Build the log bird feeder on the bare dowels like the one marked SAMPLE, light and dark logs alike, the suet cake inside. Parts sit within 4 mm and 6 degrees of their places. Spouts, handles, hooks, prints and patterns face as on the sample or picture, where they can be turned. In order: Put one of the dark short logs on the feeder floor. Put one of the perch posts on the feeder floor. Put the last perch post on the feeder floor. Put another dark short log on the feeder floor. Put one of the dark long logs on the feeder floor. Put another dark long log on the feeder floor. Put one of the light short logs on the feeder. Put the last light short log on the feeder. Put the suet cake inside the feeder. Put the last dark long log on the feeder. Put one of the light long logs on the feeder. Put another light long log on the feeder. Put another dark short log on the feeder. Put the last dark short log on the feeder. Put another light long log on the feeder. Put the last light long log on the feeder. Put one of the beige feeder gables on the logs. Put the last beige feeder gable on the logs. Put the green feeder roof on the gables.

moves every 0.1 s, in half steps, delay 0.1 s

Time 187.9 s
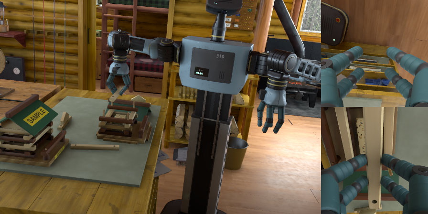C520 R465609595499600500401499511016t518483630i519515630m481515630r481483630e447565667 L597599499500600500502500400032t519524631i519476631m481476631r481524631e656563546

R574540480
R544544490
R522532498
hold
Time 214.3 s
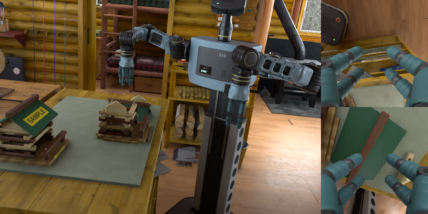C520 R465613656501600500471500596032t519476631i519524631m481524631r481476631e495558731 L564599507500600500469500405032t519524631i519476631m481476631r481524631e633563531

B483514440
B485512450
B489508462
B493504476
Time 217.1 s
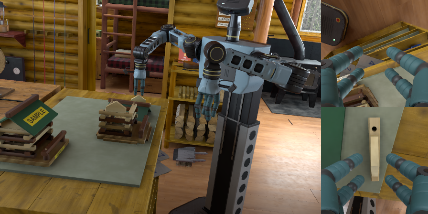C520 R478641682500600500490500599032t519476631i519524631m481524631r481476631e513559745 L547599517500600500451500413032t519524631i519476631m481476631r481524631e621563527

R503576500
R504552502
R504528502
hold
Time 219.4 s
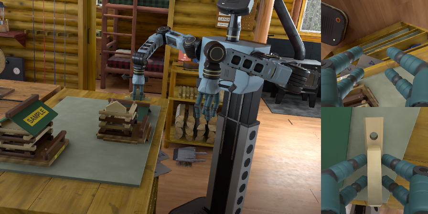C520 R476638674500600500492500600016t519484629i519516629m481516629r481484629e505564740 L547599517500600500451500413032t519524631i519476631m481476631r481524631e621563527

R479428377500508500500
R478434376500508500500e415552399
R478438373500510500500e419544385
R480442372500510500500e426530375
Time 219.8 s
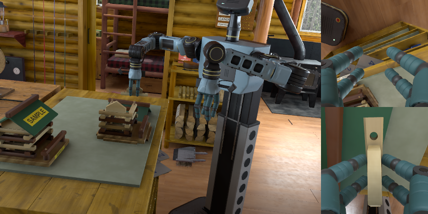C520 R472627655501600500496500600016t519484629i519516629m481516629r481484629e492573726 L547599517500600500451500413032t519524631i519476631m481476631r481524631e621563527

R480444369500510500500e435526367
R479448367498510501500e445518361
R479454367498510501500e457510359
R479458367498510501500
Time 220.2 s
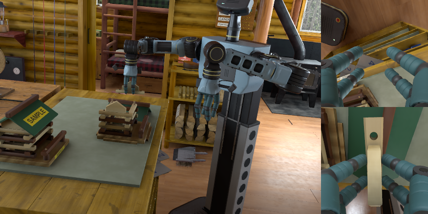C520 R468619634501600500502500600016t519484629i519516629m481516629r481484629e483576706 L547599517500600500451500413032t519524631i519476631m481476631r481524631e621563527

R480468372498510501500
R482482383498508501500
R486500413
R492514447500504503500
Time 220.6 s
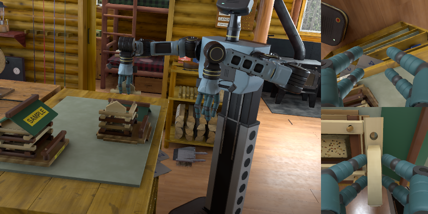C520 R465614614502600500507499600016t519484629i519516629m481516629r481484629e480576686 L547599517500600500451500413032t519524631i519476631m481476631r481524631e621563527

R495516475
hold
R500506500
hold
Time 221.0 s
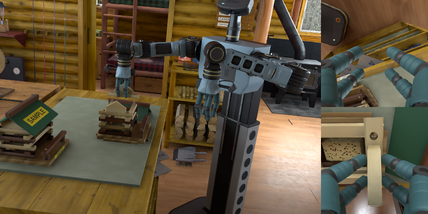C520 R464616609501600501508499600016t519484629i519516629m481516629r481484629e480576683 L547599517500600500451500413032t519524631i519476631m481476631r481524631e621563527

hold
hold
Rt500511496i500481492m500481492r500518493
R501502502497500500500
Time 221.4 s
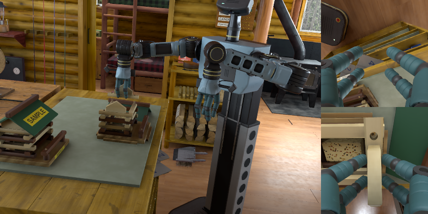C520 R464617609500600500508500600016t519484629i519516629m481516629r481484629e480576683 L547599517500600500451500413032t519524631i519476631m481476631r481524631e621563527

R503508500
R503512497497502500500
R503514497
R502514499
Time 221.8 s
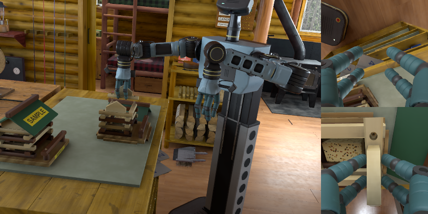C520 R464618609501600499509501600016t519483629i519516629m481516629r481484630e480577683 L547599517500600500451500413032t519524631i519476631m481476631r481524631e621563527

R501514502
R503514503
R503514503
R501514502
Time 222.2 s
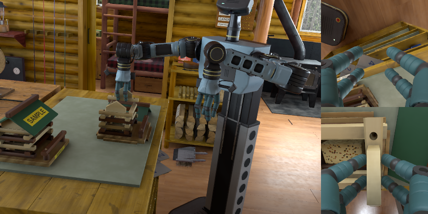C520 R464621609501600499509501600016t519483629i519516629m481516629r481484630e480578683 L547599517500600500451500413032t519524631i519476631m481476631r481524631e621563527

R501514502
R501514502
R501516502
R501516502
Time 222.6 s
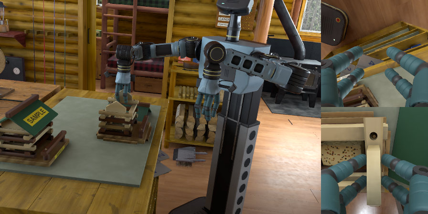C520 R464623609501600499509501600016t519483629i519516629m481516629r481484630e480579683 L547599517500600500451500413032t519524631i519476631m481476631r481524631e621563527

R501514502
R501510502
hold
hold
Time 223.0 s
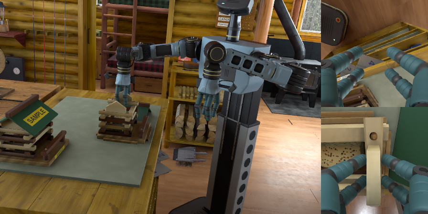C520 R464624609500600499509501600016t519483629i519516629m481516629r481484630e480579684 L547599517499600500451500413032t519524631i519476631m481476631r481524631e621563527

R501500502
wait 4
R501500502
Rt500507498i500488496m500489496r500512496
R501498502t500501499i500498499m500498499r500502499
R501490502t500498500i500502500m500502500r500498500
R501478502t500496500i500504500m500504500r500496500
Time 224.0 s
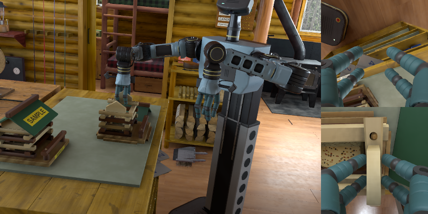C520 R464624609501600499509501600020t519482630i519518630m481518630r481482630e480579683 L547599517500600500451500413032t519524631i519476631m481476631r481524631e621563527

R503454503t500497500
R504424507i500503500r500497500
R504402517500502500500t500498501i500503501m500503501r500497501
R506402542t500497501i500503501m500503501r500497501e494450528
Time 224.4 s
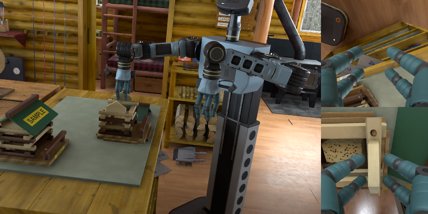C520 R464615609500600499509501600026t519479630i519521630m481521630r481479630e480576683 L547599517500600500451500413032t519524631i519476631m481476631r481524631e621563527

R509422570500506500500i500503501m500503501e496456555
R514460602500508500500
R518498623502508499500r500499500
R519536630502508499500r500499500
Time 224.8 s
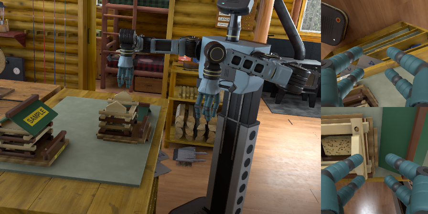C520 R466606622500600498513502599031t519477631i519523631m481523631r481477631e480571696 L547599517500600500451500413032t519524631i519476631m481476631r481524631e621562527

R516564624502508499500
R515586607502508499500
R515592584i500501500
R510580554502504499500
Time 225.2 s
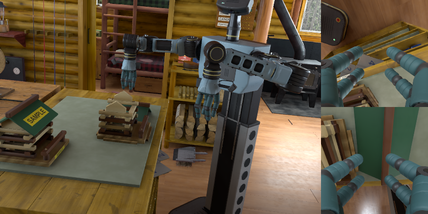C520 R468617639500600499517501599031t519477631i519523631m481523631r481476631e485573714 L547599517500600500451500413032t519524631i519476631m481476631r481524631e621562527

R507560531
R505536512
hold
hold
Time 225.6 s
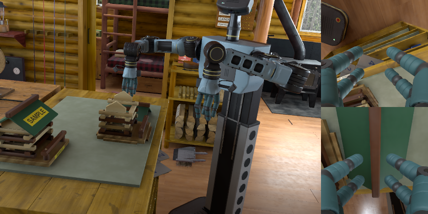C520 R469625643500600499518501598032t519477631i519524631m481523631r481476631e487574718 L547599517500600500451500413032t519524631i519476631m481476631r481524631e621562527

R503500503
hold
hold
hold
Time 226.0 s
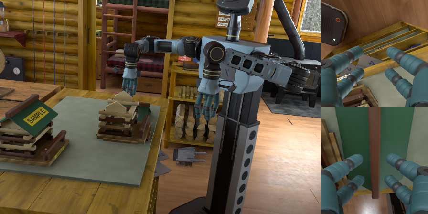C520 R469625643500600499518501598032t519477631i519524631m481523631r481476631e487574718 L547599517500600500451500413032t519524631i519476631m481476631r481524631e621562527

R501512502
R503528500502500499500
R503548500
R503560500
R501554502
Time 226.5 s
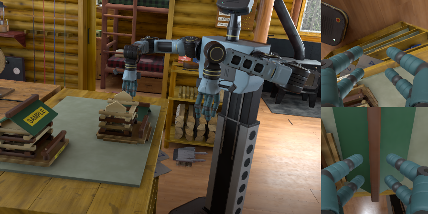C520 R469631643501600500518500598032t519476631i519524631m481523631r481476631e487576717 L547599517500600500451500413032t519524631i519476631m481476631r481524631e621562527

R501542502
R501524502
hold
R503504500
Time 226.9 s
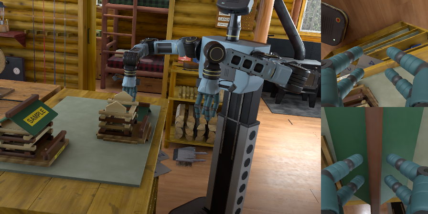C520 R469637643501600500518500598032t519476631i519524631m481523631r481476631e487577717 L547599517500600500451500413032t519524631i519476631m481476631r481524631e621562527

hold
hold
hold
R501500502t500511500i500489500m500489500r500512500
hold
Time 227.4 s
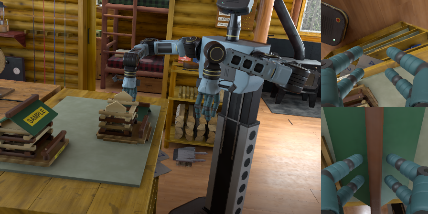C520 R469637643501600500518500598028t519479631i519522631m481522631r481478631e487577717 L547599517500600500451500413032t519524631i519476631m481476631r481524631e621562527

Rt500511500i500489500m500489500r500511500
R501500502t500501500i500497499m500497499r500503499
Rt500508496i500486493m500485493r500514493
Rt500515491i500475486m500474486r500525486
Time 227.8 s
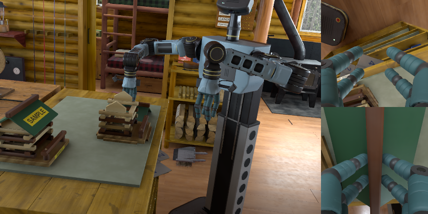C520 R469637643501600500518500598016t519485631i519517631m481516631r481484632e487577717 L547599517500600500451500413032t519524631i519476631m481476631r481524631e621562527

Rt500518490i500472484m500471484r500529483
R501496502i500473485r500528484
R503488500t500517492m500473485
R503474500
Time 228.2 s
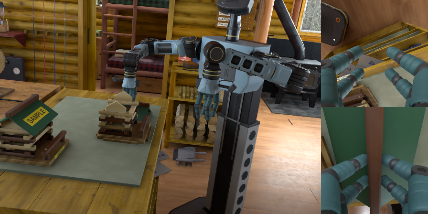C520 R469637643501600500518500598013t519486629i519515630m481515630r481486630e487577717 L547599517500600500451500413032t519524631i519476631m481476631r481524631e621562527

R503446500
R501416502
R501384502
R502362499501502502500
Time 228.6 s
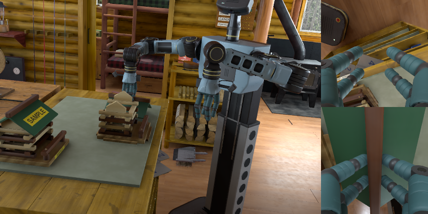C520 R468623643501600500518500598013t519486629i519515630m481515630r481486630e487575717 L547599517500600500451500413032t519524631i519476631m481476631r481524631e621562527

R502352493501506502500
R501348486500512500500e480462462
R498350473500522500500
R498358463500532500500e475448432 Le494504499
